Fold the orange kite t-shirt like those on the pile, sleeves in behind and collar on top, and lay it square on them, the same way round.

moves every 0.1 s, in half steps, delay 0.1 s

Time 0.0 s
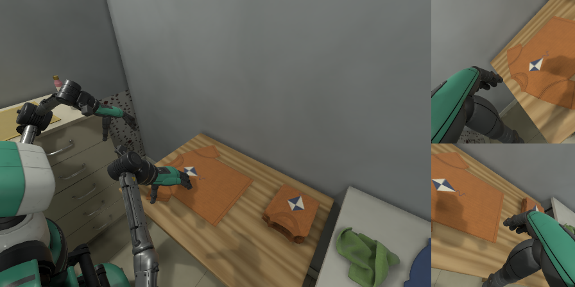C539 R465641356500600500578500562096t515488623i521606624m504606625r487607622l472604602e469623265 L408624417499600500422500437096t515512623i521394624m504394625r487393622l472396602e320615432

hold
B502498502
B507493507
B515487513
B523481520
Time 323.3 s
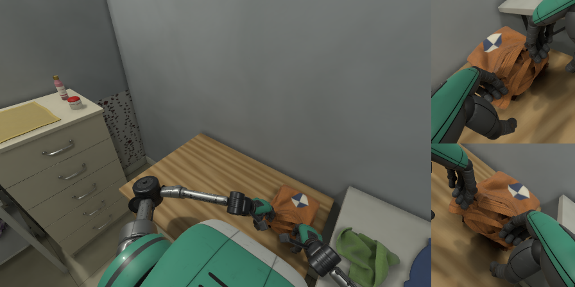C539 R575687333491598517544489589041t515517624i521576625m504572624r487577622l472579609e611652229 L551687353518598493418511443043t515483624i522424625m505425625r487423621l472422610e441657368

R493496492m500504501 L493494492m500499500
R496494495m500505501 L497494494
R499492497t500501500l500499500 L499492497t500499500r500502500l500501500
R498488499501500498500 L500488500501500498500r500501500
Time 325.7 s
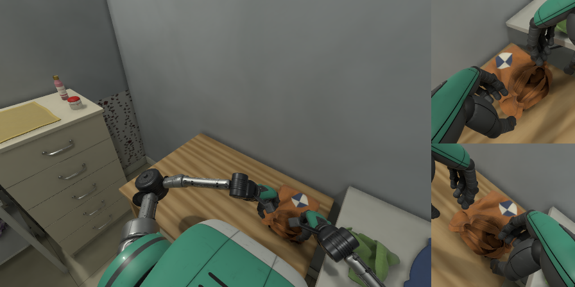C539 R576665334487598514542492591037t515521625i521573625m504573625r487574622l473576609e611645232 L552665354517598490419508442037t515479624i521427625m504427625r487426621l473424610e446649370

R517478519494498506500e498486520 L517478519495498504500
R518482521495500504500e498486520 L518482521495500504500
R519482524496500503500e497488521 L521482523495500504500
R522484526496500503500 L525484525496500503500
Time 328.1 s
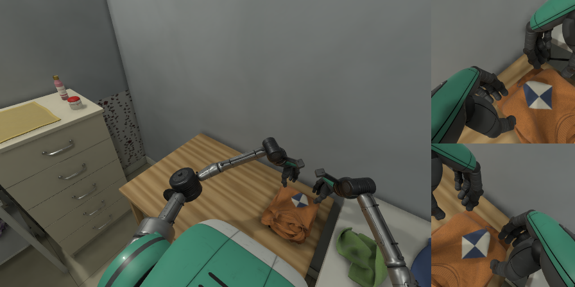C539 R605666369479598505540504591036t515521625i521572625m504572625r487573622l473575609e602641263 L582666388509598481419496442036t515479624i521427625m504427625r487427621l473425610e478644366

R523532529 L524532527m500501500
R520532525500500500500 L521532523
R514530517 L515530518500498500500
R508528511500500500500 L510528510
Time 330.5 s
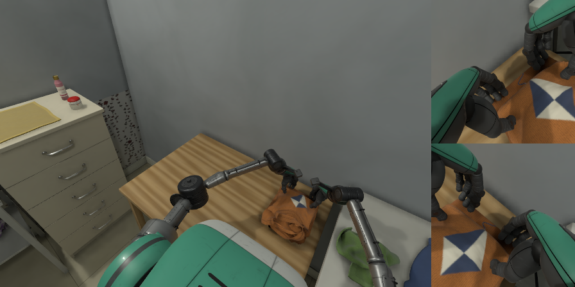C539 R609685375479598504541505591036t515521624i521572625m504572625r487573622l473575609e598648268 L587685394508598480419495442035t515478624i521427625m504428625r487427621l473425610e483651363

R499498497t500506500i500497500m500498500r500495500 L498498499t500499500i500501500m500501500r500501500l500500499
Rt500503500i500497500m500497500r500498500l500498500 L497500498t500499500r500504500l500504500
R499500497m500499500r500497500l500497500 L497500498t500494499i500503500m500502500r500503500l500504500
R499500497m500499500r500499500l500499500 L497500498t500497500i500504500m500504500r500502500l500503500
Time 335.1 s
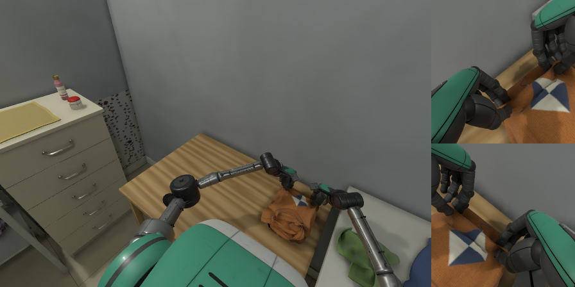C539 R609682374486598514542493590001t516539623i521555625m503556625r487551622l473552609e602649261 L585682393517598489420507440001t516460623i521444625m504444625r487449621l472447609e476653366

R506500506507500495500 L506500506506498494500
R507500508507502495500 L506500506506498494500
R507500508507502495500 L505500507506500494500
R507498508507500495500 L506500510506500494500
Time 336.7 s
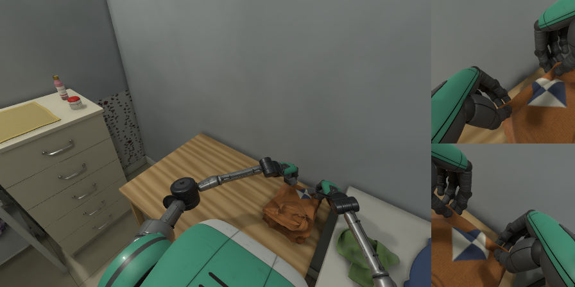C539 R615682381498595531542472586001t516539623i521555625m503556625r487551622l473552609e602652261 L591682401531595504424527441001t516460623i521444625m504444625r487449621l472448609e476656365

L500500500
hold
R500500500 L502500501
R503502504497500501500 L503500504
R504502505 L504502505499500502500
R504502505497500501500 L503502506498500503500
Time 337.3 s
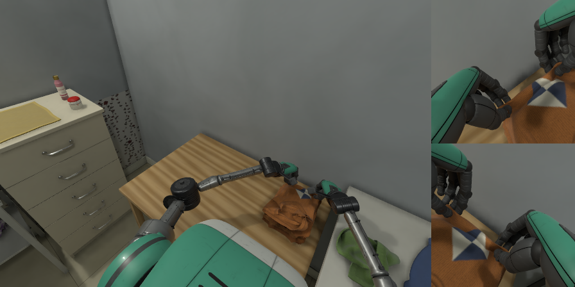C539 R616682382497595530543474587001t516539623i521555625m503556625r487551622l473552609e601652262 L592682401531595504424527441001t516460623i521444625m504444625r487449621l472448609e477655365

R504502505497500501500 L504502505
R504500505497500501500 L505500503499500502500
R504500505497500501500 L504500505498500503500
R504500505497500501500
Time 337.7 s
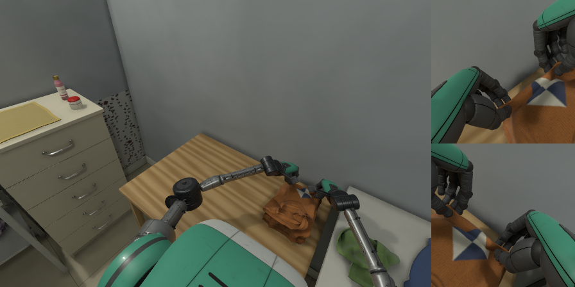C539 R616683383497596529543475587001t516539623i521555625m503556625r487551622l473552609e601651263 L593683402529596503423525441001t516460623i521444625m504444625r487449621l472448609e478655365

R503500504497500501500t500510497 L503500504497500501500t500491497m500503499l500499500
R503500504497500501500t499506499i499496499m501498499r500502500l499503500 L503500504497500501500t500495499i500504499m500502500r500497500l500497500
R503500504497500501500t499498501i499502500m501503500r500508500l499508500 L505498503498500503500t499503501i500499500m500498500r500493500l500494500
R503500504498500503500t499495501i500504500m500504500l500507500 Lt499505501i500497500m500497500r500492500l499493500
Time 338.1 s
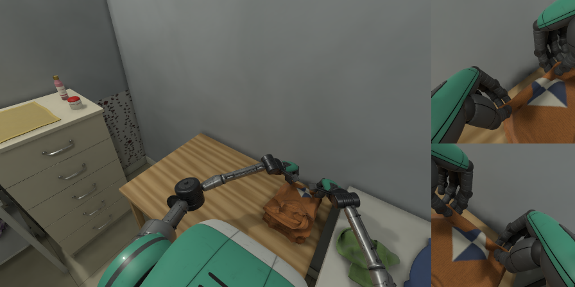C539 R617683383496596526543478588002t516539624i521556626m504556625r487552622l472554609e599651266 L593683403527596501423522440002t516461623i521444626m504443625r487448621l472446609e481654364

R503498504498500503500t499493501i500505500m500505500r500508500l500506500 L503500502499500502500t499508501i500494500m500494500r500492500l501493500
R501498503497500501500t499492500i500506500m500505500r500506500l500506500 L503500504498500503500t499508501i500494500r500494500l500493500
R501498503497500501500t499493500i500504500m500503500l500505500 Lt500507500i500496500r500496500
R501500503497500501500t499492500i500504500m500504500r500505500l500506500 L502498501499500502500t500508500i500497500m500497500r500496500l500495500
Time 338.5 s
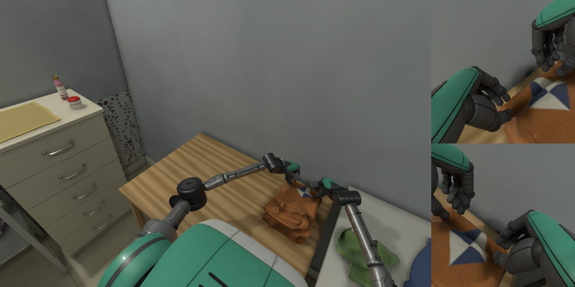C539 R618683384495597525543480588013t515533625i521561626m504561625r487561622l472562609e598650267 L594683403525597500422520440014t515467624i521438626m504438625r487439621l473438609e482653363

R502500501497500501500t499493500i500503500m500503500r500504500 L502498501499500502500t500507500i500497500m500496500r500496500l500496500
R500498500497500501500t499493500i500503500m500504500r500504500l500504500 L502498501498500503500t500507500i500497500m500496500r500496500l500496500
R500496500497500501500t499493500i500503500m500504500r500504500l500504500 L500496500t500506500i500496500m500496500r500496500l500496500
R500492500497500501500 L500492500497500501500
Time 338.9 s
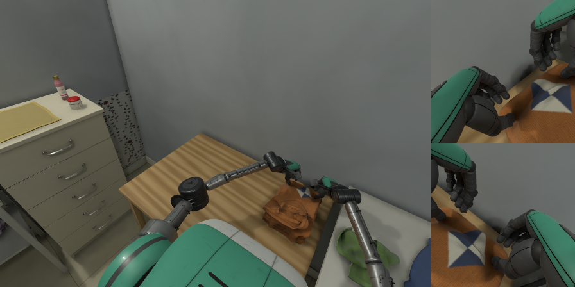C539 R618682384494597523543482588026t515525624i521566625m504566625r487566622l472568609e597649269 L594683404523597498422517440027t515476624i521434626m504434625r487433621l472432609e484652363

R498488499499500502500t500495500i500503500m500503500r500503500l500503500 L500486500497500501500t500504500i500497500m500497500r500497500l500497500
R498480499499500502500 L500480500497500501500t500501500
R498474499499500502500t501500500i500502500m500502500r500502500l500502500 L499474497t500499500i500498500m500498500r500498500l500498500
R498470499498500503500t501503500 L499468497497500501500t500497500
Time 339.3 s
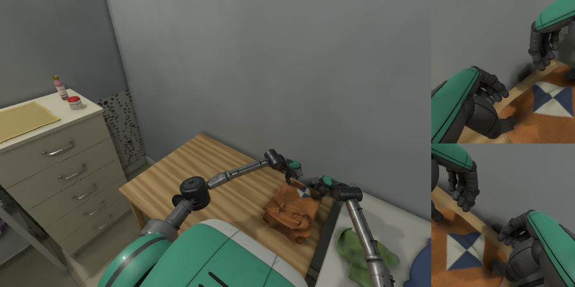C539 R618679384493597521544484589034t514520624i521569625m504570625r487570622l473572609e597647270 L594680404523597497422516440034t515479624i521431626m504430625r487430621l472428609e485650362

R499470497i500502500m500501500r500501500 L498468499t500498500m500499500l500498500
R498470499499498502500r500501500l500501500 L498470499499500502500i500499500l500499500e504478500
R497472496497498501500t500500501m500501500 L496472495498500503500m500499500r501499500l500499500
R495470493496500503500 L493472492496500503500t500501500
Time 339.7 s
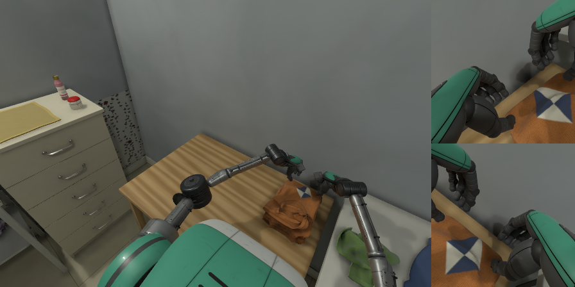C539 R617674384491597520544486589033t515523624i521571625m504571625r487571622l473573609e596645271 L594674403522597495422515439033t515477624i521430626m504429625r487429621l472427609e486647362

R489472487495500504500t500499500r500501500l500501500 L489472487495502504500i500499500r500499500
R481472480495498504500 L483470481495502504500
R477470471496498503500e517484477 L476470473495502504500
R473470467495500502500 L473472467
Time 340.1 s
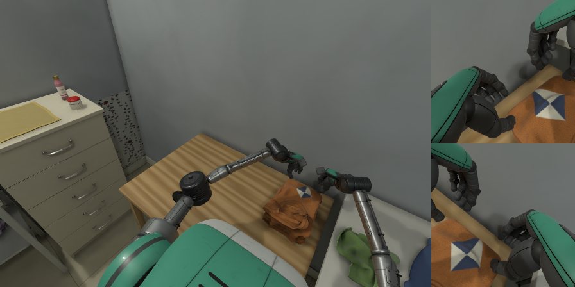C539 R615668382488598517543489590034t515522625i521571625m504572625r487572622l473574609e597643270 L592668401519598492421511439034t515478624i521428626m504429625r487428621l472426609e485644363

R470472463494500503500i500501500 L470472463495500504500l500499500
R470476463495498504500 L468476464494500506500
R472478464495498504500 L468478464495502504500
R472482464495498504500 L470482463495502504500
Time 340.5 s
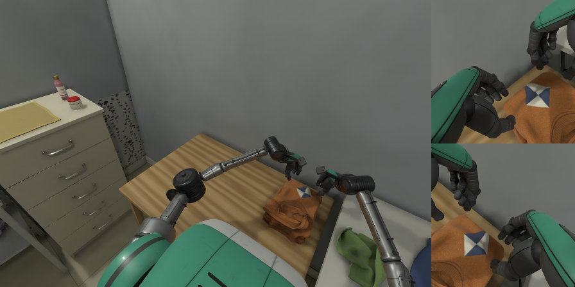C539 R609663374486598514543493590035t515522624i521572626m504572625r487572622l473574609e601640264 L586663393517598489421507439035t515478624i521428626m504429625r487428621l472426609e479643365

R471486466495498504500 L471486466495502504500
R472490468 L474490469e479494509
R474492469496498503500 L475494470498502503500e477494508
R475492470e510492478 L475492470496502503500
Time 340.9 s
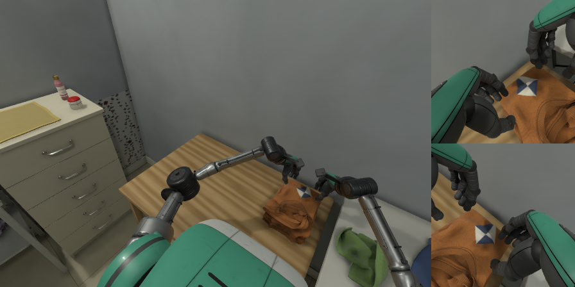C539 R602660366484598511542497591035t515522624i521572626m504572625r487572622l473574609e604640257 L579660385514598487420503440035t515478624i521428626m504429625r487428621l472426609e473643368

R476492469496500503500 L474492469496502503500
R475494468496500503500 L474494469
R474496469496498503500 L474496469496500503500
R475496470 L474496469
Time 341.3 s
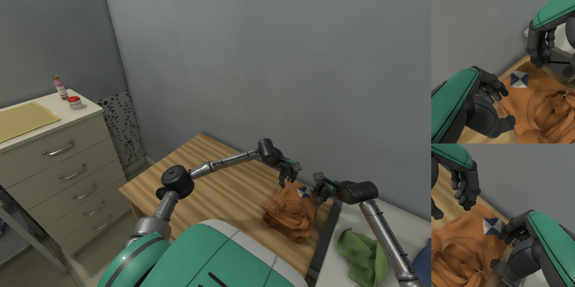C539 R598658360483598509542499591035t515522624i521572626m504572625r487572622l473574609e606639254 L574658379513598485420502441035t515478624i521428626m504429625r487428621l472426609e469643369

R475496470496498503500 L475496470496502503500
R476496469 L474498469
R480498475 L478498474
R489500487499500502500 L489498487499500502500
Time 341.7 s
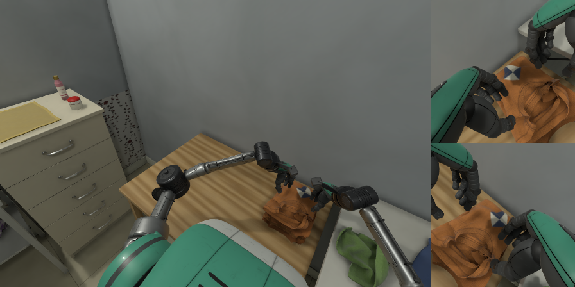C539 R592658353481598507541501591035t515522624i521572626m504572625r487572622l473574609e608640248 L568658372512598483419499441035t515478624i521428626m504429625r487428621l472426609e464644369

hold
hold
R500498500
hold
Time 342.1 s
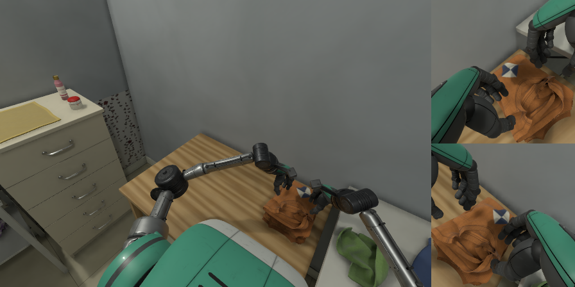C539 R591658352480598507541502591035t515522624i521572626m504572625r487572622l473574609e608640248 L568658371511598482419498441035t515478624i521428626m504429625r487428621l472426609e464644369

hold
R498498499
R498496499
hold
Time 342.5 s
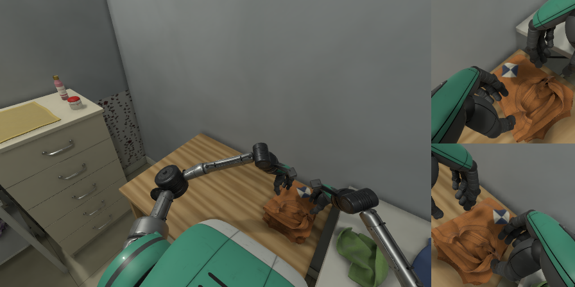C539 R591657352480598507541502591035t515522624i521572626m504572625r487572622l473574609e608640248 L568657371511598482419498441035t515478624i521428626m504429625r487428621l472426609e464644369

hold
hold
R488510498502492497500t500498500i500501500m500502500r500502500l500502500 L497508501504502493500
R475518495504486493500t500497500i500502500m500503500r500503500l500503500 L494516503509504489500
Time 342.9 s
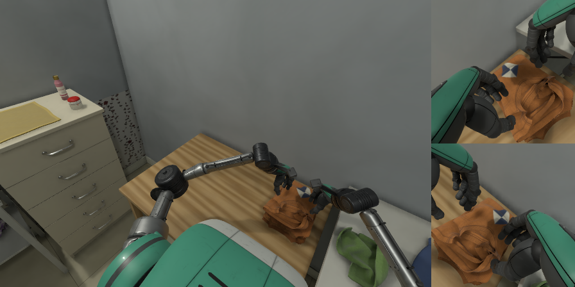C539 R591657352481598507541502591035t515522624i521572626m504572625r487572622l473574609e608640248 L568657371511598483419499441035t515478624i521428626m504429625r487428621l472426609e463644370

R471524495502484492500i500502500 L490520506510504485500
R472522493502484492500t500498500i500502500m500502500l500502500 L493518505510504485500
R473522494505484491500i500502500m500502500r500501500 L494520503510504485500
R476522494505484491500t500498500i500502500m500502500r500502500l500502500 L495520502510504485500i500501500l500501500
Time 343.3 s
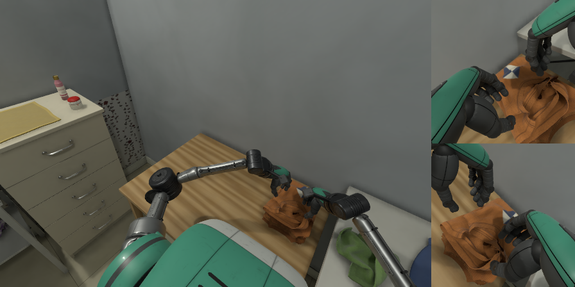C539 R586662351485599507531498595040t515519624i521574626m504575625r487575622l473577609e608642247 L567661372520597489418510444035t515478624i521428626m504429625r487428621l472426609e457648370

R478522495504484493500e503506490 L494520503509502484500
R480522496504484493500t500498500i500502500m500502500r500502500l500502500 L494520503509502484500
R484522496502484492500 L496522503510504485500e467512498
R486520497503484490500t500498500i500502500r500502500l500502500 L497522501510504485500
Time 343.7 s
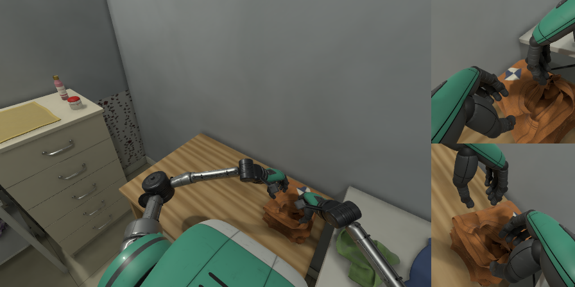C539 R581667350490599509517493598045t515517624i521577626m504577625r487577622l473579609e609645245 L566666373532595496419525448034t515478624i521429626m504429625r487428621l472426609e448653369

R490522497505484491500m500501500 L497522501510504485500
R490524497504484493500t500498500m500501500 L497522498510504485500
R495522497503490495500 L498522499507502488500
R498522499502494497500i500501500m500501500r500501500l500501500 L498522499505502491500
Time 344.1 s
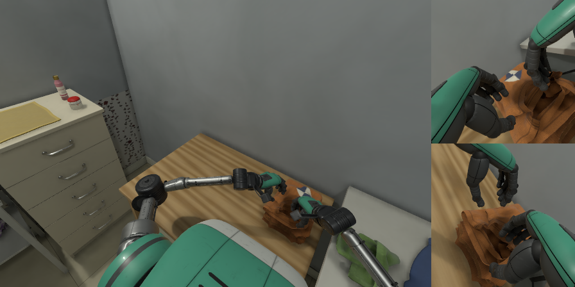C539 R579672349495599511505490599048t515515624i521578626m504578625r487579622l473581609e609647243 L566671373541591503420538453034t515478624i521429626m504429625r487428621l472426609e443657368

R499522497 L500522500505502491500
R499522497501498498500t500499500i500501500m500501500r500501500 L500522500505500491500
R499522497502496497500 L500522500507500492500
R499522497502496497500i500501500m500501500r500501500l500501500 L500524500506502494500
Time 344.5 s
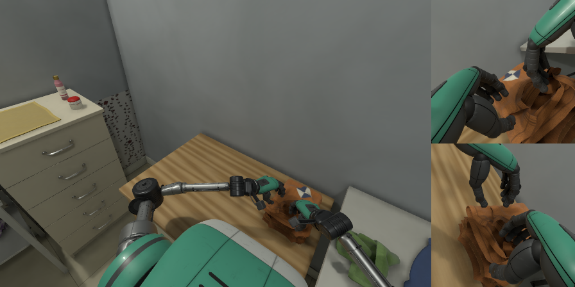C539 R579676349497599511503489599049t514515624i521579626m504579625r487580622l473582610e609649242 L566675373546588505422543455034t515478624i521429626m504429625r487428621l472426609e441659367

R499522497502496497500 L501524498504502493500
R501522498 L501524498505502491500
R502522497504498497500 L499524497505500491500
R502520497504496497500 L499522497504500493500
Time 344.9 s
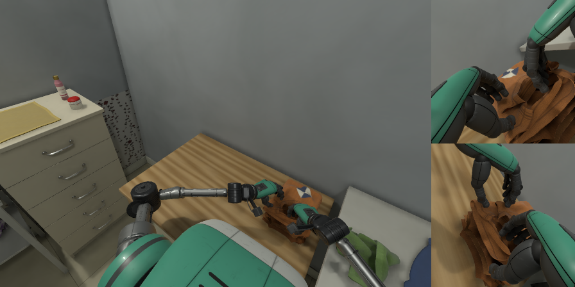C539 R579681348499599513500487599050t514514624i521580626m504580625r487580622l473583609e609651240 L566680373551586508424549458034t515478624i521429626m504429625r487428621l472426609e438663366

R502512497501498498500 L501512498503500495500
hold
Lt500500501
hold
